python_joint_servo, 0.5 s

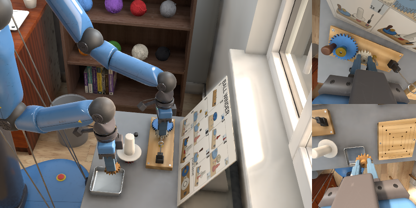R joints 16 -7 123 0 -111 -16, 385 -303 167, 10 -3 -99, 0 -100 3, 21. L joints -27 32 53 3 -83 33, 560 -36 65, 1 -6 -100, 12 -99 6, 21. Torso joints 730. Base. Camera 466 -1114 1124, 4 76 -65, 100 -1 6
right.servo_j([0.277, -0.118, 2.153, -0.003, -1.932, -0.282])
right.gripper.move(0.021)
left.servo_j([-0.464, 0.555, 0.919, 0.051, -1.444, 0.576])
left.gripper.move(0.021)
torso.move(0.730)
base.move(0.000, 0.000, 0.000)

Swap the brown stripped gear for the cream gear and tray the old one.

right.servo_j([0.279, -0.117, 2.152, -0.002, -1.932, -0.283])
right.gripper.move(0.000)
left.servo_j([-0.483, 0.598, 0.807, 0.002, -1.402, 0.601])
left.gripper.move(0.000)
